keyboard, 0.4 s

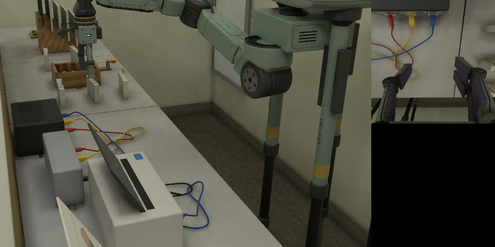R -304 470 1527, 0 100 0, -34 0 94, 76. Base. Camera 666, 0 39 92, 100 -1 0

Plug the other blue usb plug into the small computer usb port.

> z4
